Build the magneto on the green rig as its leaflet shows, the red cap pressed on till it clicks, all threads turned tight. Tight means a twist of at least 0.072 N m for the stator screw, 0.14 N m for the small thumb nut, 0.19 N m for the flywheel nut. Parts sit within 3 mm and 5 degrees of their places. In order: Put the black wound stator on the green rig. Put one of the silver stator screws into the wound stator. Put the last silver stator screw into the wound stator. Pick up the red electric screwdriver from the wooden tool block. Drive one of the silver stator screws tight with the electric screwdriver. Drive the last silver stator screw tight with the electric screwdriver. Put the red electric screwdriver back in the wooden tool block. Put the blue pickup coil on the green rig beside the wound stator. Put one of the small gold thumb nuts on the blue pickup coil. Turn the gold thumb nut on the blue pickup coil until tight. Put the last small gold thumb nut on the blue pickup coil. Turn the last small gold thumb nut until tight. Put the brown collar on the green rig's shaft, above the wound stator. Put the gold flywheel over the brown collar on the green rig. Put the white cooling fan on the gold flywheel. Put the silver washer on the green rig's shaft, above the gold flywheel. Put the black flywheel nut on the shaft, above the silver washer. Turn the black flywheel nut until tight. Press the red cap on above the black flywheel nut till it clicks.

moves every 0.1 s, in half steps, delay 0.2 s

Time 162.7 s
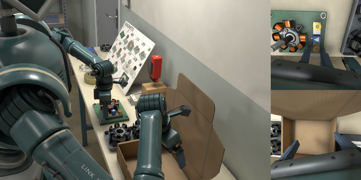C530 R530651407531593521556500417110e503621324 L474677496501600500524500403029e419611546

L503500497500396500489
L500500500500478500500
L496500502500568500500
L495500504500612500500
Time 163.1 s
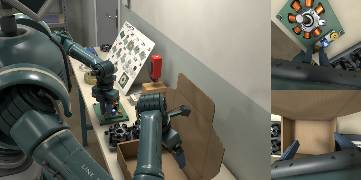C530 R530651407531593521556500417110e503621324 L475677495501600500588499453019e419614545

L495500504500620500500e504480505
L498500505502620499500
L498500505503620501500
L499500507501620502500
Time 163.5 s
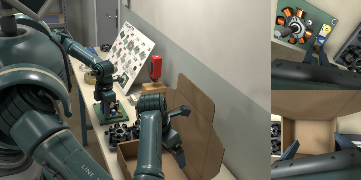C530 R530651407531593521556500417110e503621324 L474677495501600500541500409019e419611546

L501500506501604502510
L499500503500522500503
L499500498500432500500
L499500494500388500500e501508497
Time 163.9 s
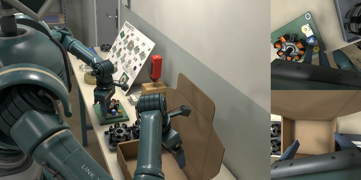C530 R530651407531593521556500417110e503621324 L474677496501600500459501409019e419609546

L502500495500380500500
L502500495500380500500
L502500495500380500500
L503500497499380498500
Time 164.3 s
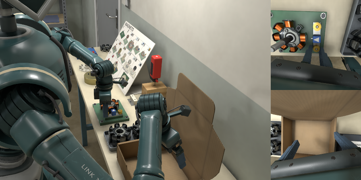C530 R530651407531593521556500417110e503620324 L474677496501600500524500403022e419610546

L504500498500396500488
L500500500500478500500
L497500503502568499500e504486505
L495500504502612499500
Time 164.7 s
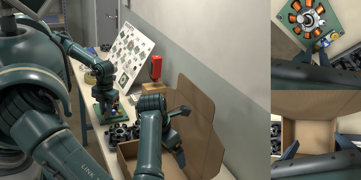C530 R530651407531593521556500417110e503620324 L474677495501600500588499453019e418614545

L496500506501620502500
L498500505501620502500
L498500505503620501500
L501500506502620499500
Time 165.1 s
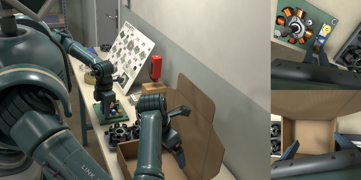C530 R530651407531593521556500417110e503621324 L474677495502600500541500409019e419611546

L501500506500604500510e503484503
L499500503500522500503
L499500498500434500500
L499500494500388500500
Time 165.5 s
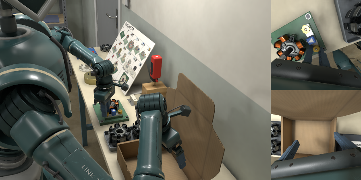C530 R530651407531593521556500417110e503621324 L474677496502600500459501409019e419609547

L499500494500380500500
L502500495500380500500e501510497
L503500497500380500500
L505500496500380500500
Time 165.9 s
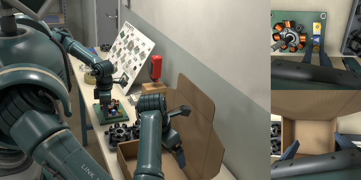C530 R530651407531593521556500417110e503621324 L474677496501600500524500403022e418611546

L503500497500396500488
L500500500500478500500
L496500502500566500500
L495500504500612500500
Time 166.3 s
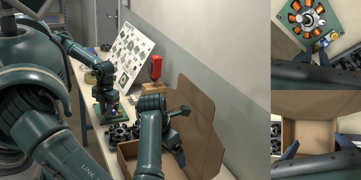C530 R530651407531593521556500417110e503621324 L474677495501600501588499453020e419614545

L500500500500490500500
hold
hold
hold
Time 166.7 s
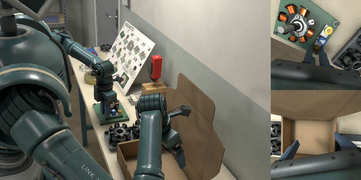C530 R530651407531593521556500417110e503621324 L474677495501600500569499428019e418613545

hold
L498500501500542500500
L496500502500582500500
L497500503500598500500
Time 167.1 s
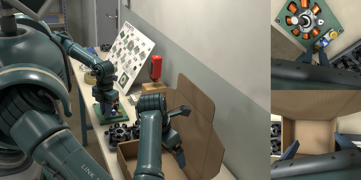C530 R530651407531593521556500417110e503620324 L474677495501600501579499439019e418614545

L497500503500600500500
L500500504502602499500e504484505
L500500504502602499500
L500500504501600502500
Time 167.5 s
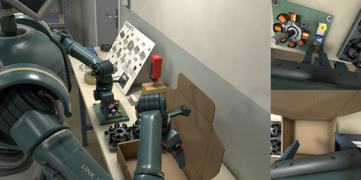C530 R530651407531593521556500417110e503620324 L474677495501600500526500403020e418612546

L500500504501592502510
L503500503500560500500
L501500502500514500500
L499500498500454500500
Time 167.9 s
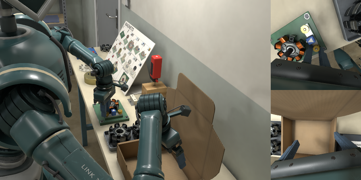C530 R530651407531593521556500417110e503621324 L474677496501600500456501410022e419609546

L498500495500406500500
L499500494500384500492e501508497
L500500496499380498500
L503500497499380498500
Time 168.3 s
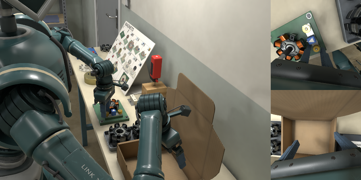C530 R530651407531593521556500417110e503621324 L474677496501600500480501402030e419610546

L502500495500380500500
L503500497500380500500
L503500497500388500486
L504500498500428500500
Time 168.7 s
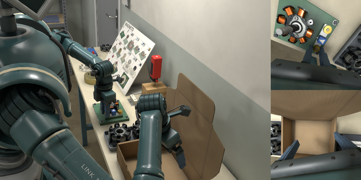C530 R530651407531593521556500417110e503620324 L474677495502600501563499422022e418613545

hold
L500500500
L500500500500506500500
L498500501500538500500
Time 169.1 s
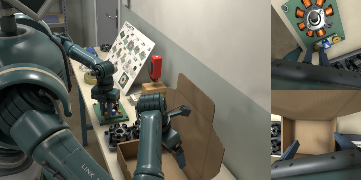C530 R530651407531593521556500417110e502620324 L475677495501600501594499466019e418615544

L496500502500574500500e500482509
L496500502500592500500
L497500503500596500500
L497500503500596500500
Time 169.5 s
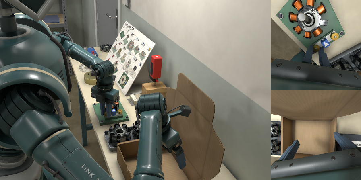C530 R530651407531593521556500417110e503620324 L474677495502600501581499442019e418614545

L497500503501594502500
L500500504501594502500
L500500504500588500500
L501500502500556500500
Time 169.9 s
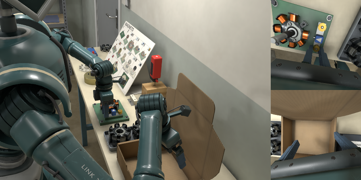C530 R530651407531593521556500417110e503621324 L474677495502600501525500403020e418611546

L500500500500522500500
L500500500
hold
L500500500500500500510
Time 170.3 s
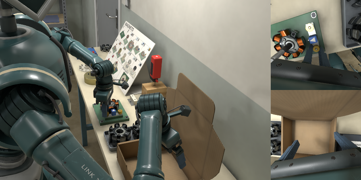C530 R530651407531593521556500417110e503621324 L474677496501600500483501401019e419610546

L500500500500500500505
hold
hold
L500496500
